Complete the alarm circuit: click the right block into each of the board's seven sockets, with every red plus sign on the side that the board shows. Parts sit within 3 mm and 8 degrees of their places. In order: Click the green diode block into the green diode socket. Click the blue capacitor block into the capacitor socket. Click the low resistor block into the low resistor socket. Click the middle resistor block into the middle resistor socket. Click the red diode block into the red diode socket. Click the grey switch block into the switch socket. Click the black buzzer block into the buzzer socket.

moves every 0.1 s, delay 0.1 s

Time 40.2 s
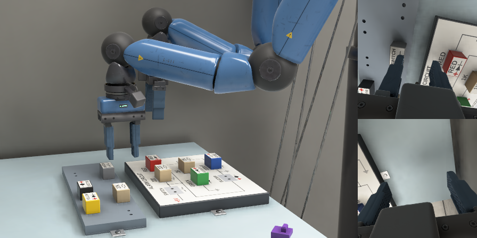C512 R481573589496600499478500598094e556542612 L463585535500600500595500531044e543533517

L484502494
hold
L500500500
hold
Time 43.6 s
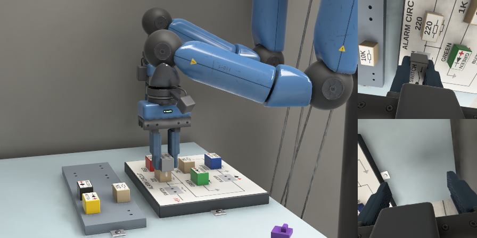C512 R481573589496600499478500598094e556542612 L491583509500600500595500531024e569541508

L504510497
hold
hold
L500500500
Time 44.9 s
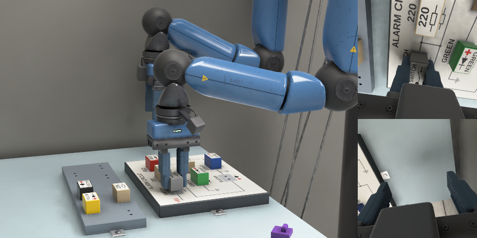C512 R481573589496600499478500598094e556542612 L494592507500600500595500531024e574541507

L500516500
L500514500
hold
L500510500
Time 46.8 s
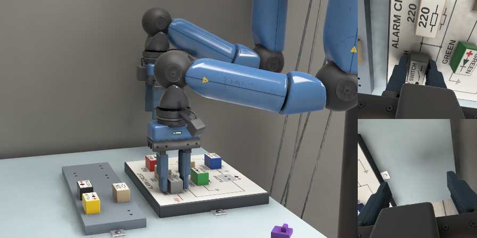C512 R481573589496600499478500598094e556542612 L494592507499600500595500531032e574541507

L498483500
L490485499
L477490498
L464495497
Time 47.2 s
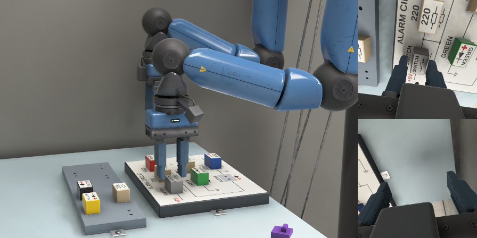C512 R481573589496600499478500598094e556542612 L492586506499600500595501531032e571541507

L454498496
L448499495
L447500495
L450500496
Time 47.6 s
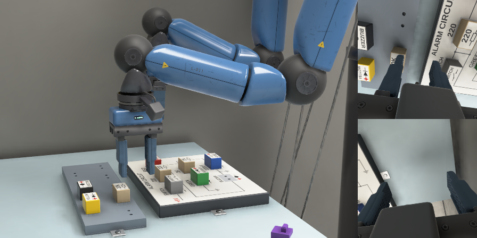C512 R481573589496600499478500598094e556542612 L473584505500600500595500531044e552537507

L455501496
L465502497
L478503498
L489503499
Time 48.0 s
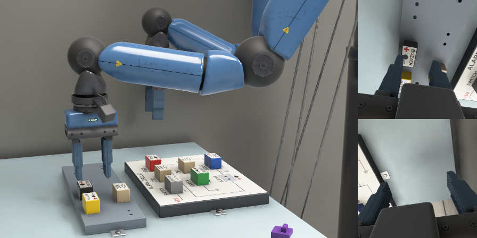C512 R481573589496600499478500598094e556542612 L453585503500600500595500531044e533529506

hold
hold
hold
hold
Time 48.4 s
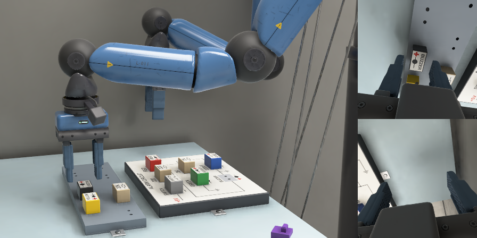C512 R481573589496600499478500598094e556542612 L451586502500600500595500531044e531527506

L500506500
L501512500
L501515500
L501515500500500500486
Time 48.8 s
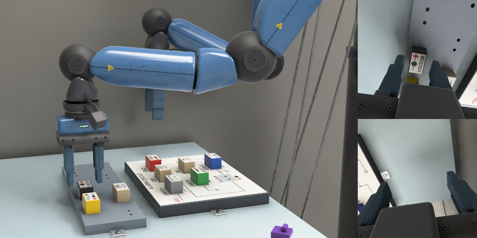C512 R481573589496600499478500598094e556542612 L451589502500600500595500531044e531527506

L500512500
L500508500500500500460
L500504500500500500460
L500501500500500500460
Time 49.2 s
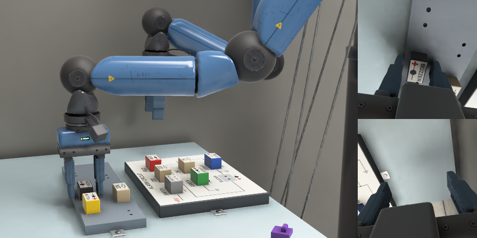C512 R481573589496600499478500598094e556542612 L451594502500600500595500531044e530527506

L500499500500500500468
hold
hold
L500499501
L500494501
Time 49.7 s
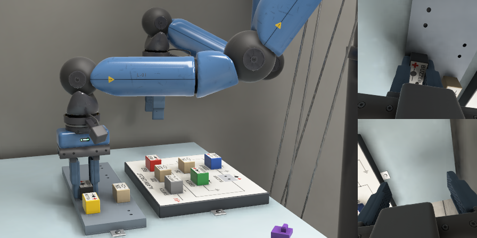C512 R481573589496600499478500598094e556542612 L451594502500600500595500531024e530527506

L500488500
L501481500
L503476501500497500500
L509475503500487500500
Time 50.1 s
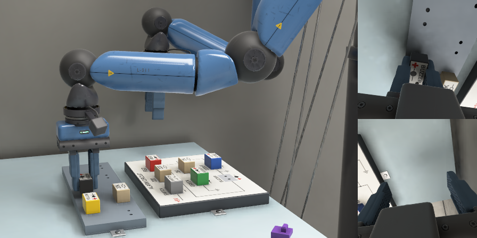C512 R481573589496600499478500598094e556542612 L451589503500600500595500531024e531527506

L517479505500476500500
L528488508500464499500
L536495511500455499500
L540499513500451500500
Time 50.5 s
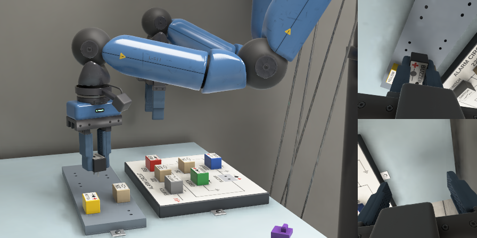C512 R481573589496600499478500598094e556542612 L458581505500600500578500562024e538531507

L542500513500449500500
L543500513500449499500
L542501513501449499500
L541501513501448500500
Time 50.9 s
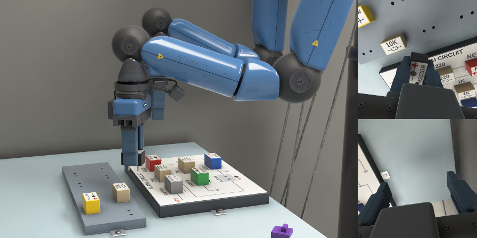C512 R481573589496600499478500598094e556542612 L476580511500600499514501599024e555538508

L542500513500449500500
L542500513500449499500
L542500513501449499500
L542500512500448500500
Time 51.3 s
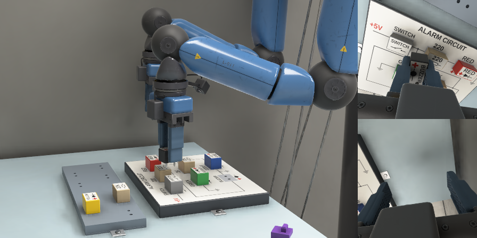C512 R481573589496600499478500598094e556542612 L495580517500600499440500580024e572541508

L541501512500448500500
L540504513501449500500
L538506512501452500500
L530510509500461500500
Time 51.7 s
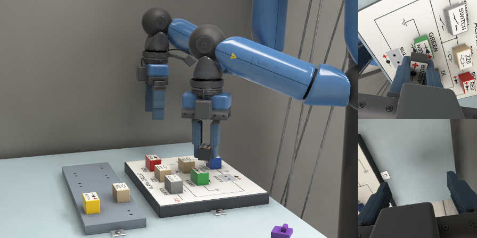C512 R481573589496600499478500598094e556542612 L513581522499600500401499514024e589541505

L520514506500471499500
L510513503500484499500
L503510501500494500500
hold
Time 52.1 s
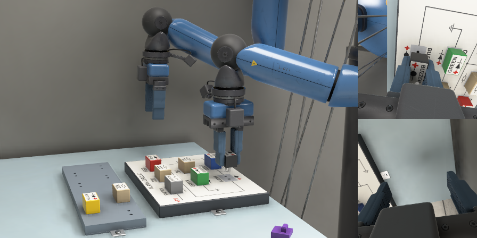C512 R481573589496600499478500598094e556542612 L523586525500600499404500470024e598540502

L500501500
hold
hold
L500503500
L499506501
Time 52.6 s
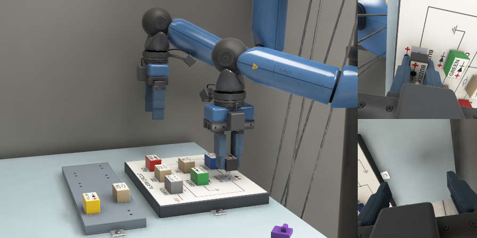C512 R481573589496600499478500598094e556542612 L523588525500600499405500469024e598540502

L499507500
L500508500
L500510500
L500513500
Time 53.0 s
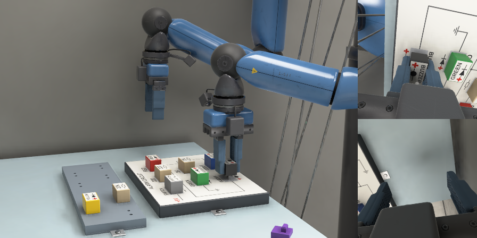C512 R481573589496600499478500598094e556542612 L523590526500600500405500469024e598539502

L500516500
L500518500501500500500
L500517500
hold
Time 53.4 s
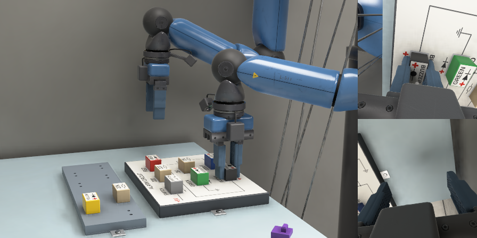C512 R482573589495600499478500598094e556541612 L523593526499600500405499469025e598539502

L501510500
L501506500
L501502500
L500499500
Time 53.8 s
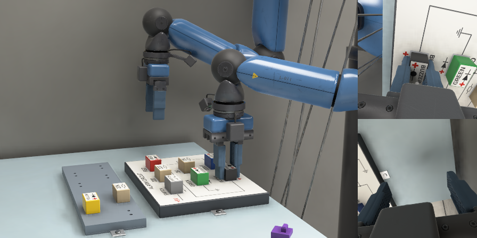C512 R482573589496600499478500598094e556542612 L523593526500600500405500469024e599540502

L500498500
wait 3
L500498500500500500510
L500498500500500500508
hold
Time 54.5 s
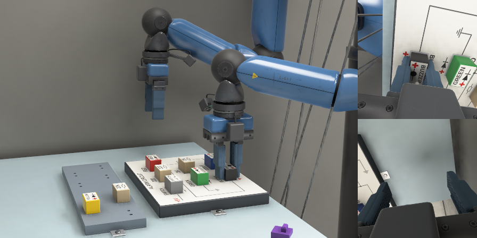C512 R481573589496600499478500598094e556542612 L523593526500600500405500469024e599539501

hold
hold
hold
L501499500500500500512
L501494500
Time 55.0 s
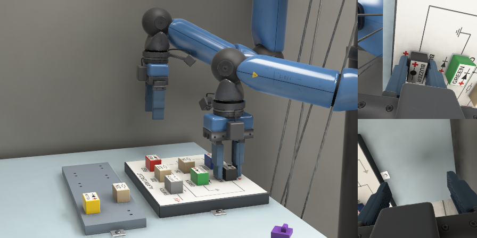C512 R481573589496600499478500598094e556542612 L523593526500600500405500469032e599539501

L500486500500500500528
L500476500
L500469500500500500520
L500466500
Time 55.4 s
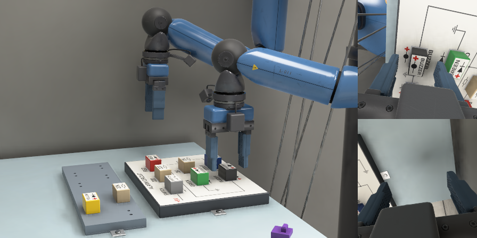C512 R481573589496600499478500598094e556542612 L523586526499600500405499469060e598540502

L500467500501500501500
L499473500501500503500
L499482501501500504500
L499491501501500503500
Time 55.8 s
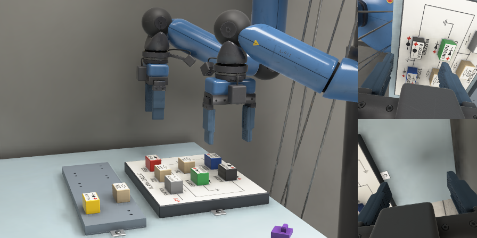C512 R481573589496600499478500598094e556542612 L523572525497600501405497469075e596540502

hold
hold
hold
hold
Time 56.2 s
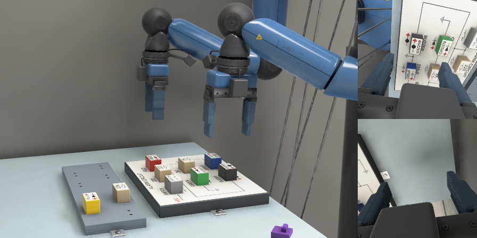C512 R481573589496600499478500598094e556542612 L522570526494600502405495469075e597540502

hold
hold
hold
hold
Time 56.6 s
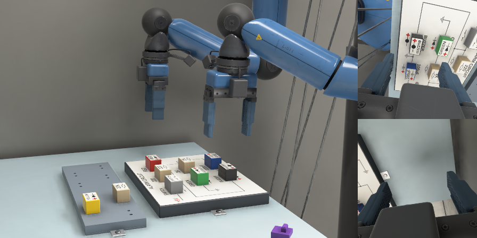C512 R481573589496600499478500598094e556542612 L522570526494600502405495469075e597540502

hold
hold
hold
hold
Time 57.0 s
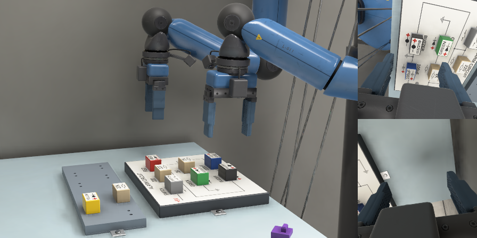C512 R481573589496600499478500598094e556542612 L522570526494600502405495469075e597540502

done
